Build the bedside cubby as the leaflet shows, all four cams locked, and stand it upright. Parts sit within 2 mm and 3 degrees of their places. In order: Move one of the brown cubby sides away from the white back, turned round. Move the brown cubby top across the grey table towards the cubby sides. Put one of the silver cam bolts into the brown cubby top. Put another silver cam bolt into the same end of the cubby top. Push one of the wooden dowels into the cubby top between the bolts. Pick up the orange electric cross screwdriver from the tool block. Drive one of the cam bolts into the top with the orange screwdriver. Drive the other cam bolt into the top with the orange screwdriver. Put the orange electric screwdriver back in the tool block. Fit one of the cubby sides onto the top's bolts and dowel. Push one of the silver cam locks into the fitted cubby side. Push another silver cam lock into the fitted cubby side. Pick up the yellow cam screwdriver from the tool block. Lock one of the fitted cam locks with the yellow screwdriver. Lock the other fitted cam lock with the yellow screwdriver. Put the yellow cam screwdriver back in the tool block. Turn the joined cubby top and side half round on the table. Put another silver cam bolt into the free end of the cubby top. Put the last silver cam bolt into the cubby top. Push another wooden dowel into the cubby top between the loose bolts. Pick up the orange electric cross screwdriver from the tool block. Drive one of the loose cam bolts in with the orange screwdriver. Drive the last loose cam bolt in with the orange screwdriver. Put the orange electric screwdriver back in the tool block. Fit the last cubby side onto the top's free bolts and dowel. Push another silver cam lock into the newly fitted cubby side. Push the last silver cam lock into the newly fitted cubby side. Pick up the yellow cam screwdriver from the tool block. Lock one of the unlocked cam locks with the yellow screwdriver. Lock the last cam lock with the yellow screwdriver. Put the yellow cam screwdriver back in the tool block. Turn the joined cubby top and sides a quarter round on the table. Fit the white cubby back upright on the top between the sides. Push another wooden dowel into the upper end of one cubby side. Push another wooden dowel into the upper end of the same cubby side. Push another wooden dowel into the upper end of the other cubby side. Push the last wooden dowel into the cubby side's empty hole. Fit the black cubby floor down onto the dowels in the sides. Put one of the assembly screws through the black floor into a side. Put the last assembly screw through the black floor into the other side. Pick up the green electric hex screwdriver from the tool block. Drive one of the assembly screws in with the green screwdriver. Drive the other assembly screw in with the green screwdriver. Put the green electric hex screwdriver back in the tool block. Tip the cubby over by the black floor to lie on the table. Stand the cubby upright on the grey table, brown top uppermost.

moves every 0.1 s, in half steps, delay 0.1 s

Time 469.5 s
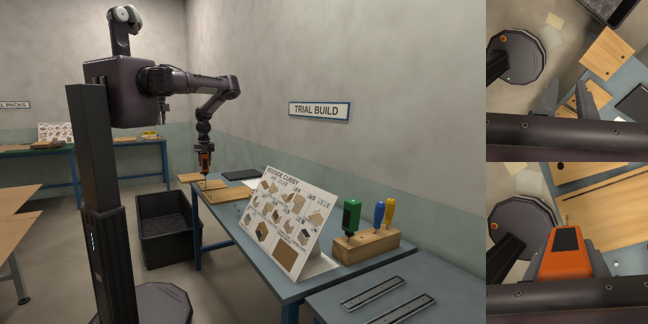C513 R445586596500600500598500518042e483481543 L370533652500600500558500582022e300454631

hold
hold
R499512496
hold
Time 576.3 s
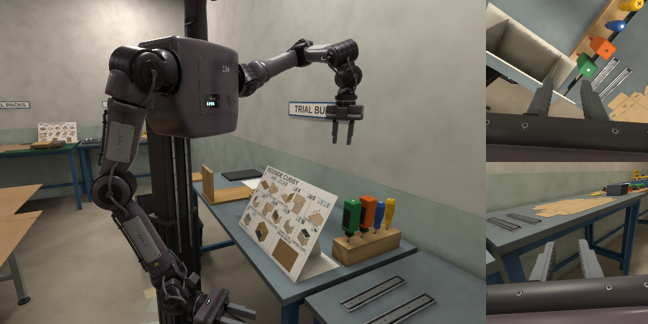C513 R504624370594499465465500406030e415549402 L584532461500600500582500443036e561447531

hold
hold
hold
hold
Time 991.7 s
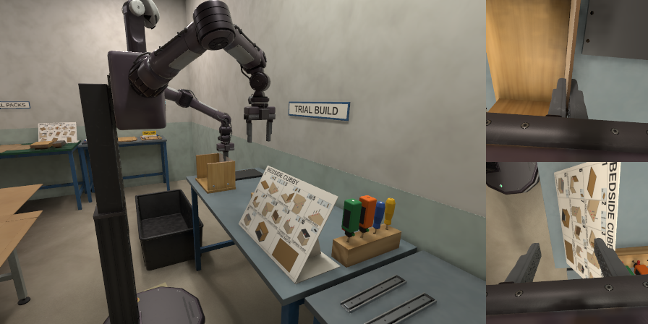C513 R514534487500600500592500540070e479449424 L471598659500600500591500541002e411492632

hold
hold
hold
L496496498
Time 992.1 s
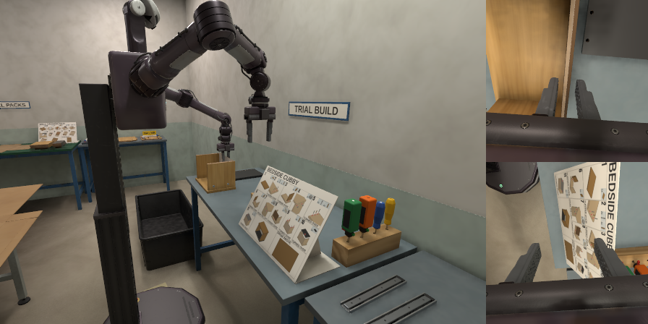C513 R514534487500600500592500540070e479449424 L471598659500600500591500541024e411492632

hold
L496494498
L497484497
L499470499
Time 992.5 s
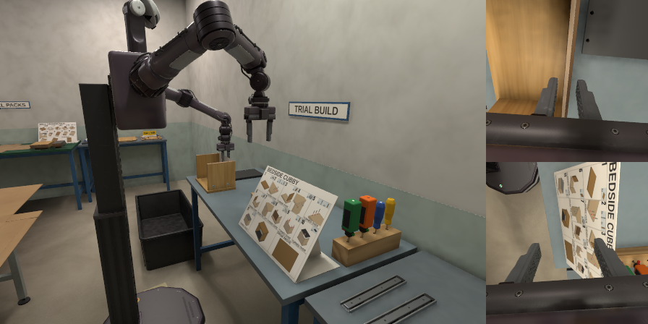C513 R514534487500600500592500540070e479449423 L471597659500600500591500541024e411491632

L499452499
L497440497
L496446498
L496462498
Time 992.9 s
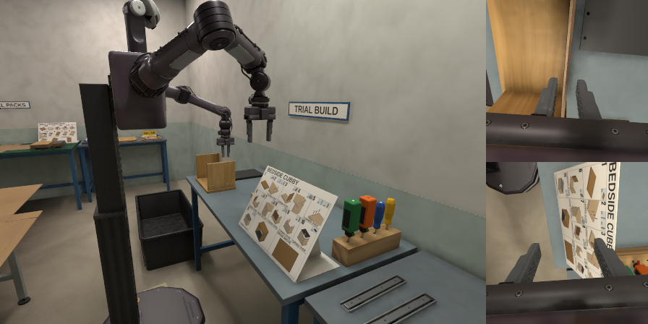C513 R514534487500600500592500540070e479449424 L471586659500600500591500541024e407487634

L497480497
hold
hold
hold
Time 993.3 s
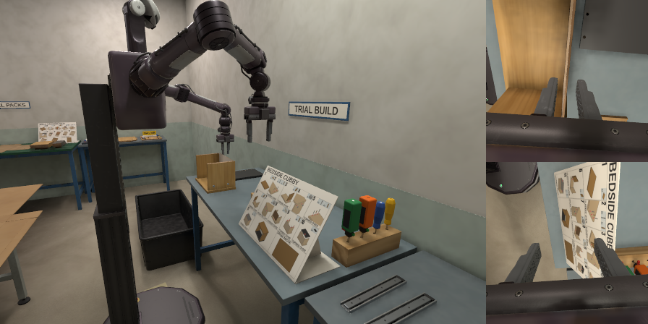C513 R514534487500600500592500540070e479449424 L471583659500600500591500541024e406484635

hold
hold
L496498498
L496498498
L496498498
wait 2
L505496482501498501500
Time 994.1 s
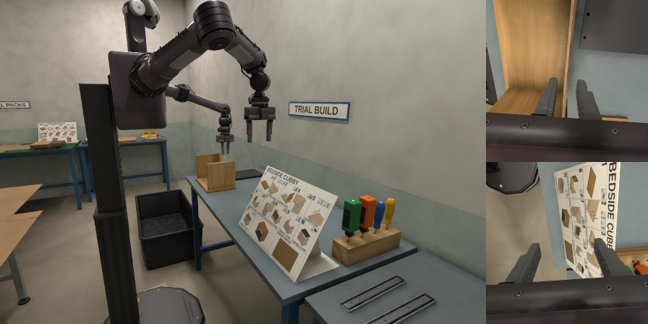C513 R514534487500600500592500540070e479449424 L471583659500600500591500541024e406484635

L510496467501498501476
L509496474
hold
hold
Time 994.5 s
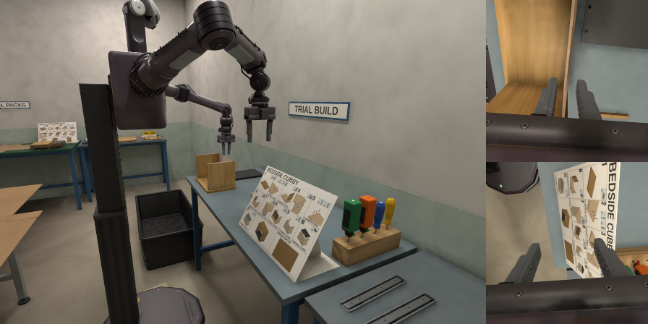C513 R514534487500600500592500540070e479449424 L472583655499600500591500541024e407484635

hold
hold
hold
L497504497
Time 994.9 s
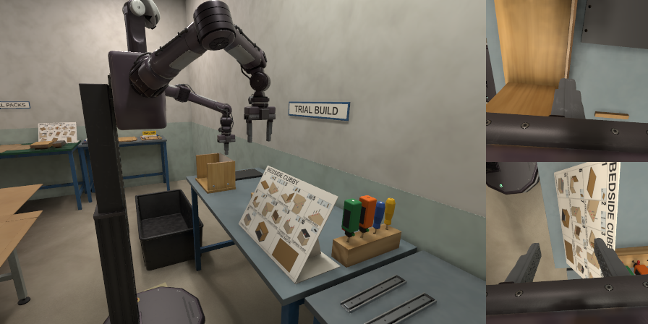C513 R514534487500600500592500540070e479449424 L472583655499600500591501541000e407484635

L497510497
L497512497
L496512498
L497512500
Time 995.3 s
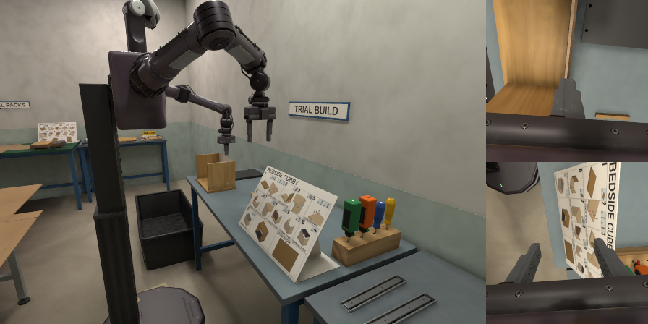C513 R514534487500600500592500540070e479449424 L473585654499600500591501541000e407485635

L497512500
L497512497
L497516497
hold
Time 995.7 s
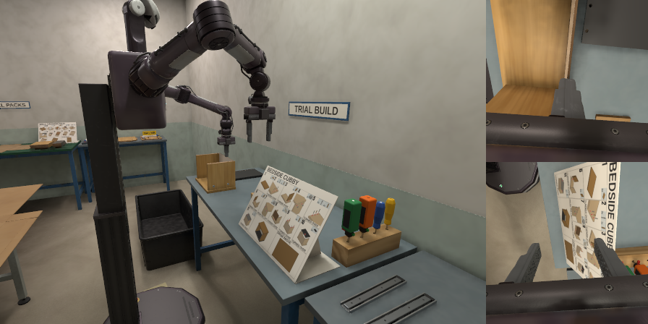C513 R514534487500600500592500540070e479449424 L473587655500600500591500541000e408486634

hold
L496504498
L496490498
L497474497
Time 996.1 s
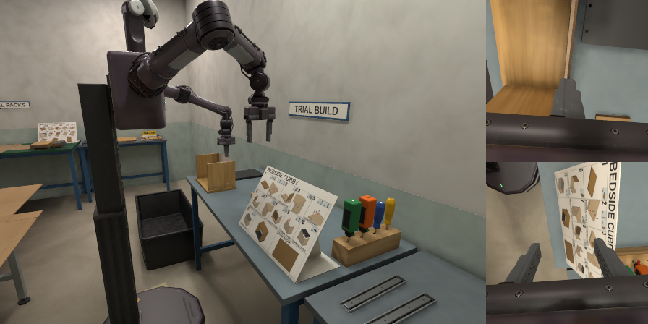C513 R514534487500600500592500540070e479449424 L472587655499600500591500541000e408486634

L496466498
L495476497
hold
L497496497
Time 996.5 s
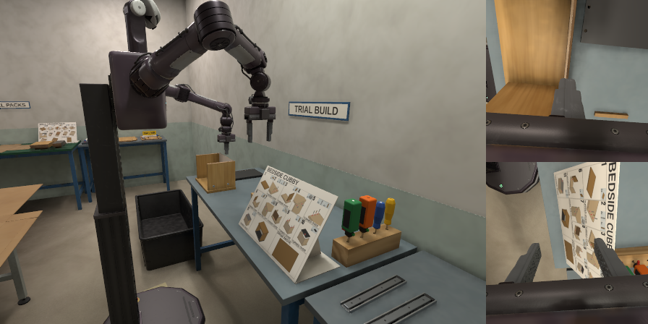C513 R514534487500600500592500540070e479449423 L472582655499600500591500541000e406484635

hold
hold
L499504499
L499506499
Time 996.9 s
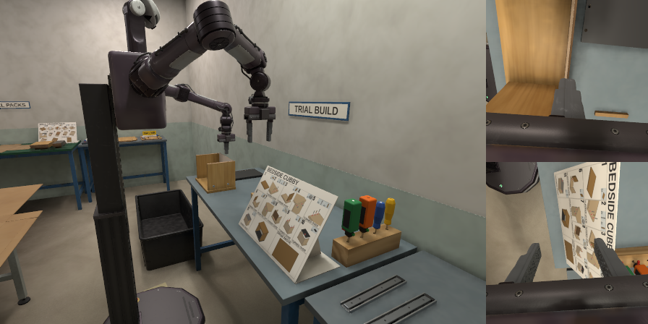C513 R514534487500600500592500540070e479449424 L473582655499600500591501541000e407484635

hold
L497500497
L497506497
L497510497
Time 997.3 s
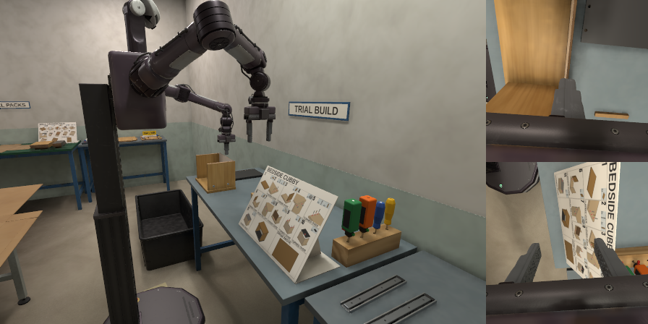C513 R514534487500600500592500540070e479449424 L473583655499600500591501541000e407485635

L497512500
L497512500
L497512497
L497512497
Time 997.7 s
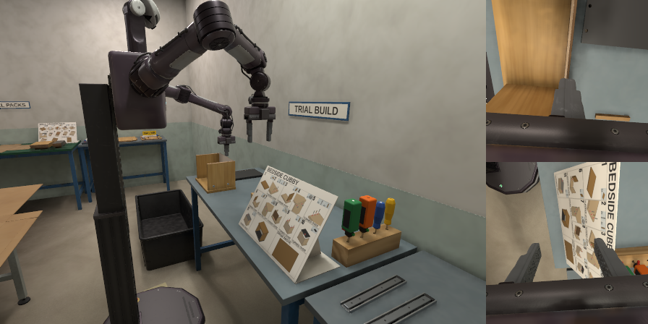C513 R514534487500600500592500540070e479449424 L473586655499600500591501541000e408486634

L496512498
L496516498
L496518498
L496516498
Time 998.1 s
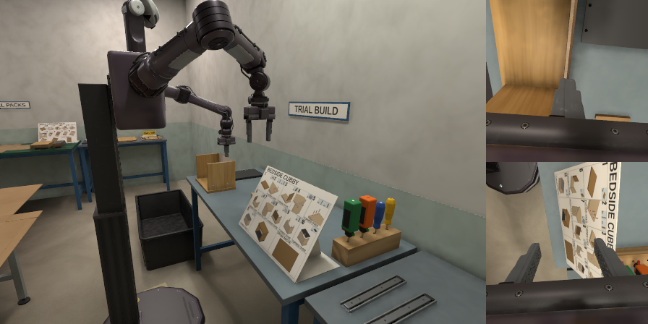C513 R514534487500600500592500540070e479449424 L473587655500600501591500542000e408487634

L496504498
L496490498
L497476500
L496466498e501478501
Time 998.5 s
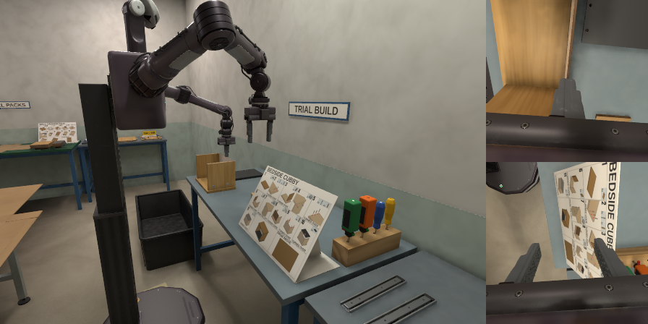C513 R515534487499600500592500540070e479449424 L473586655499600500591501541000e408486634

L495474497e504484499
hold
hold
hold
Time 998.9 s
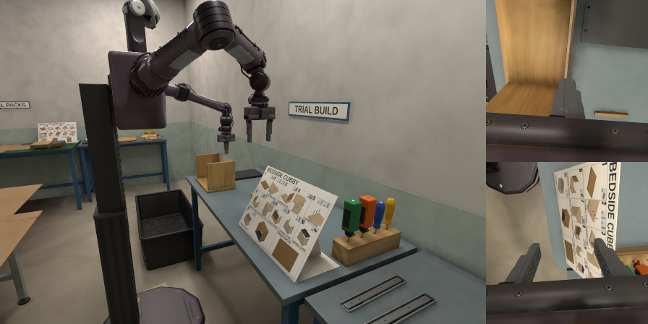C513 R514534487500600500592500540070e479449423 L472582655499600500591500541000e407483635

hold
hold
B499496496
B496486484
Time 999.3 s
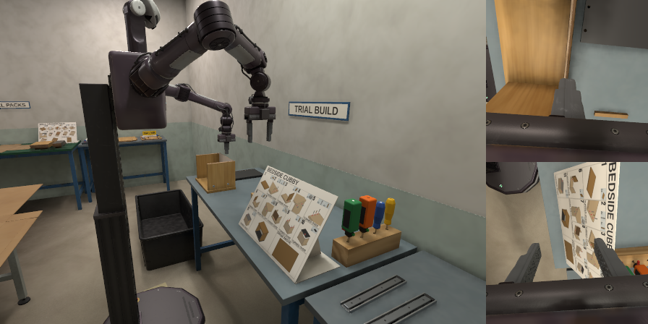C513 R514534487500600500592500540070e479449423 L473582655499600500591501541000e408483634

B492472467
B488460453
B486453445
B486452444
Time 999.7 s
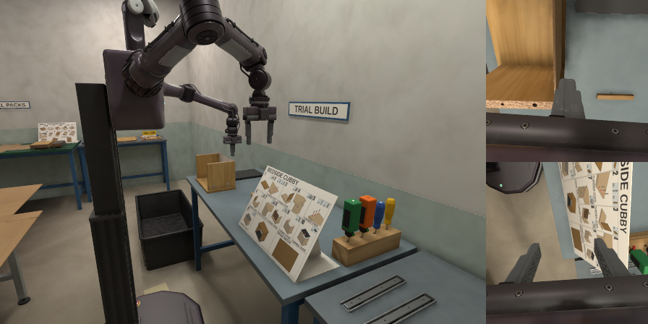C513 R513533467500600499595500532070e472450403 L486583637500600500594501533000e419483621

B487457449
L491504511 B490467461
B494481477
hold
